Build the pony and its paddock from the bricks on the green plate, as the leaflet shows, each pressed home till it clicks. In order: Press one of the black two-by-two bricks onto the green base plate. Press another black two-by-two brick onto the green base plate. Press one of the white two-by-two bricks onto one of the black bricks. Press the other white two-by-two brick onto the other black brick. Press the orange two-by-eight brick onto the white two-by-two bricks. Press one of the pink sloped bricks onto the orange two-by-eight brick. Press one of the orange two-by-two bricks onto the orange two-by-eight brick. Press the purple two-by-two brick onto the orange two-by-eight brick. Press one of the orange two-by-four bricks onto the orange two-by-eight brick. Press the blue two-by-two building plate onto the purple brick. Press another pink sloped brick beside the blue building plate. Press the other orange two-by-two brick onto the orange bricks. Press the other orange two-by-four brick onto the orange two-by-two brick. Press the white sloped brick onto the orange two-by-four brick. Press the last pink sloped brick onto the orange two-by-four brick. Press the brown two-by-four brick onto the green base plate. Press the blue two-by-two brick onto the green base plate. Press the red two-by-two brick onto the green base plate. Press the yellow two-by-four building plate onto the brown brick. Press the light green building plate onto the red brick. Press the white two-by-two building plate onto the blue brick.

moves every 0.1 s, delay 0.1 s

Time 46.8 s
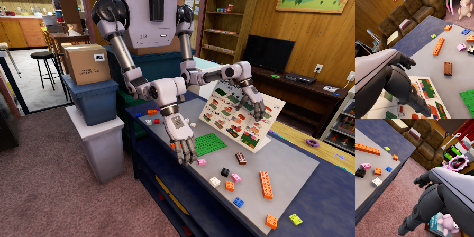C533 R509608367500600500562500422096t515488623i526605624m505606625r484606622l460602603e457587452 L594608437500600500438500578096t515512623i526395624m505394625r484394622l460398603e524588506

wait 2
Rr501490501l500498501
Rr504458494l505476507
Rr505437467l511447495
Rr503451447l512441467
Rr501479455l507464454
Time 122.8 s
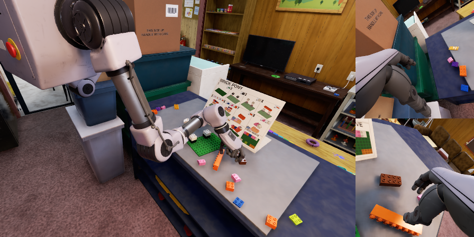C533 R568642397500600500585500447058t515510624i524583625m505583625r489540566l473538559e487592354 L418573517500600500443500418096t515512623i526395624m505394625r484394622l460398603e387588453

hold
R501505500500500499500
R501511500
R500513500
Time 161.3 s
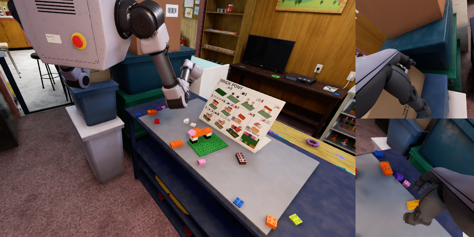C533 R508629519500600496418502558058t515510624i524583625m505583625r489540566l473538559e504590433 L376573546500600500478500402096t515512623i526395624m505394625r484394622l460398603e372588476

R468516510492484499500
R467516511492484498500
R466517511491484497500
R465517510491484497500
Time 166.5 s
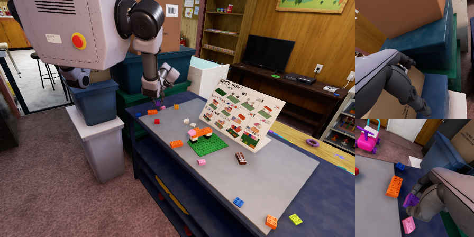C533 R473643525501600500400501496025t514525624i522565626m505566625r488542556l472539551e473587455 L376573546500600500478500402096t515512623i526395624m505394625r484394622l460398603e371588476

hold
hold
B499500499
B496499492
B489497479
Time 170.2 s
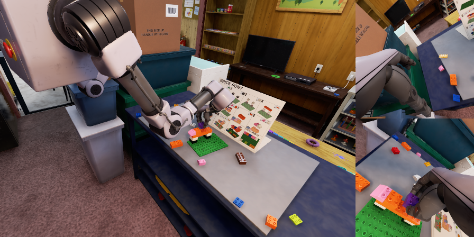C533 R541632445500600500454500589025t516525624i522565626m505565625r488543556l472540551e493586375 L436573513500600500434500425096t515512623i526395624m505394625r484394622l460398603e398588453

hold
hold
Rt503535486m500484493
hold
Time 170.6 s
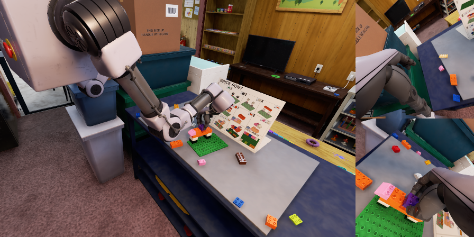C533 R541634444500600500455500589025t516525624i522565626m505565625r488543556l472540551e493587373 L436573513500600500434500425096t515512623i526395624m505394625r484394622l460398603e398588453

hold
R500500501
R500499502
hold
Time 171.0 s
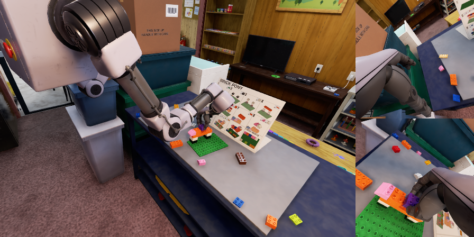C533 R541634444500600500454500589025t515525624i522565626m505565625r488543556l472540551e493587373 L436573513500600500434500425096t515512623i526395624m505394625r484394622l460398603e398588453

R500500500
hold
hold
R499503498499500502500
R499507495499499503500
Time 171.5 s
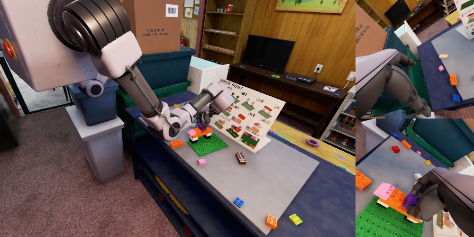C533 R541634444500600500454500589025t515525624i522565626m505565625r488543556l472540551e493587374 L436573513500600500434500425096t515512623i526395624m505394625r484394622l460398603e398588453

R499507496499499502500
R499504498
R499502499
R499502498
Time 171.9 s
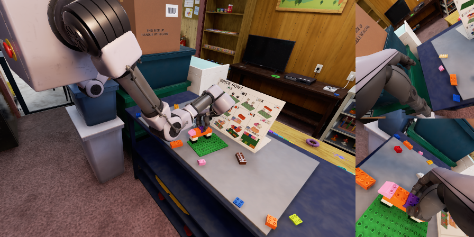C533 R540636443497600499454500589025t515525624i522565625m505565625r488543556l472540551e494586373 L436573513500600500434500425096t515512623i526395624m505394625r484394622l460398603e398588453

R500502499
R501502501
R500502502
R498502502
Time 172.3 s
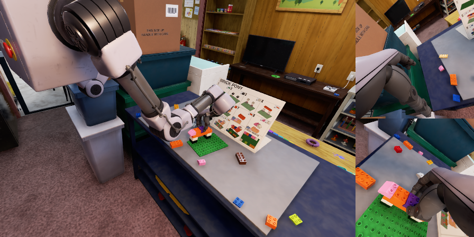C533 R541636443497600499454500589025t515525624i522565625m505565625r488543556l472540551e494586373 L436573513500600500434500425096t515512623i526395624m505394625r484394622l460398603e398588453

R498502500
R498502498
R500502498
hold
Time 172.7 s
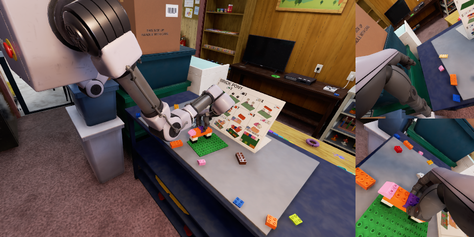C533 R540636443498600499454500589025t515525624i522565625m505565625r488543556l472540551e493587373 L436573513500600500434500425096t515512623i526395624m505394625r484394622l460398603e398588453

R500504499
R499506499
R499508498
R499509498
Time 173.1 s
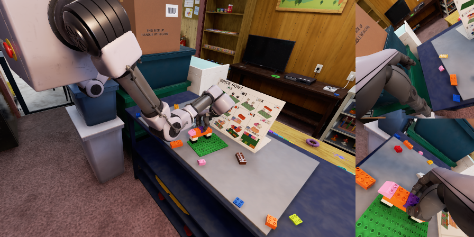C533 R540637443498600499454500589025t515525624i522565625m505565625r488543556l472540551e493587373 L436573513500600500434500425096t515512623i526395624m505394625r484394622l460398603e398588453

R499507498
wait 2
R499504499t502519495i499490497m500492497
R500501500t500501500i500499500m500499500
R500501500t500499500i500501500m500501500
hold
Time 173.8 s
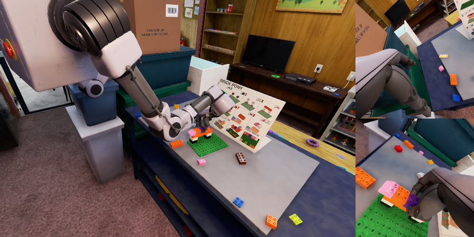C533 R540637443498600499454500589027t515524624i522566626m505566625r488543556l472540551e493587373 L436573513500600500434500425096t515512623i526395624m505394625r484394622l460398603e398589453

R500500499t500500499i500501500m500501500
R500498500i500501500
R500494500t500496500i500505500m500504500
R497488499501501500500t500493500i501508499m500509499r500498504l500499504
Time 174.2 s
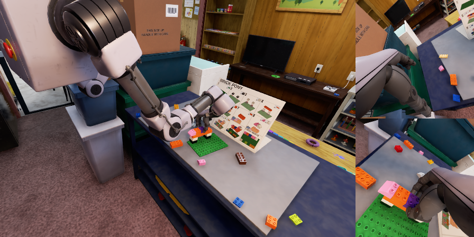C533 R540637443497600499454500589031t515522624i522568626m505568625r488543556l472540551e493587373 L436573513500600500434500425096t515512623i526395624m505394625r484394622l460398603e398588453

R489483496t500492501i501510500m500511500r500497506l501497505
R479483492500502500500t500492500i501510500m500511500r500497507l501498506
R467488488500503499500t500494500i501508500r500499506l500499505
R457496484500504499500m500504500
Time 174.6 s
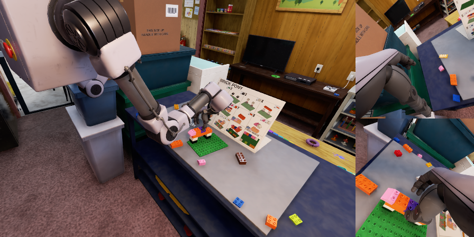C533 R536631441498600499455500589050t515514624i523579626m505579625r489540562l473538556e490589370 L436573513500600500434500425096t515512623i526395624m505394625r484394622l460398603e398588453

R452503482500504500500l500500502
R453508483500504500500r500500501
R457515484500503500500
R462523486500503500500
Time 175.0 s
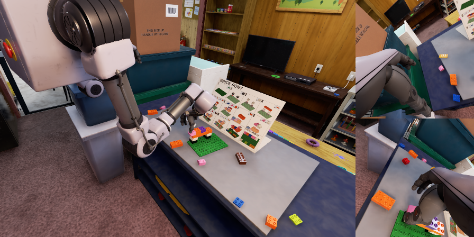C533 R517631434499600500461500592058t515510624i524583625m505583625r489540565l473538559e470596361 L436573513500600500434500425096t515512623i526395624m505394625r484394622l460398603e398588453

R472528490
R484528494500501500500
R494522498
R498515499
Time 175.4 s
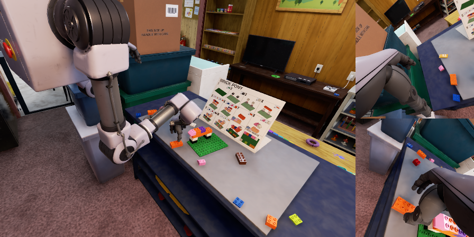C533 R505642429500600500463500593058t515510624i524583625m505583625r489540566l473538559e456597356 L436573513500600500434500425096t515512623i526395624m505394625r484394622l460398603e398588453

R500508500
hold
R500500500
hold
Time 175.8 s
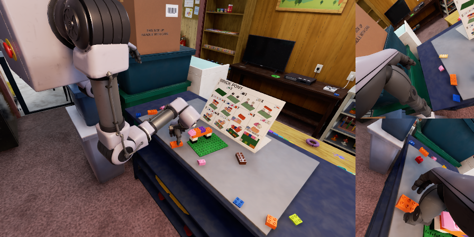C533 R505646429500600500464500593058t515510624i524583625m505583625r489540566l473538559e456597356 L436573513500600500434500425096t515512623i526395624m505394625r484394622l460398603e398588453

Rt500503500i500498500m500499500
R500505501t500506500i500495500m500495500
R499510501500499499500
R499513501t500505500i500495500m500495500
R500515500500499500500t500504500i500495500m500495500
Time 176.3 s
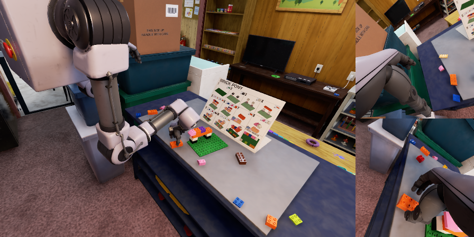C533 R504648429500600500463500593048t515515624i523579625m505579625r489540566l473538559e455597356 L436573513500600500434500425096t515512623i526395624m505394625r484394622l460398603e398588453

R501512500t500504500i500495500m500495500
R501507500t500503500i500495500m500495500
R499504500t500503500i500495500m500495500
Rt500503500i500495500m500496500
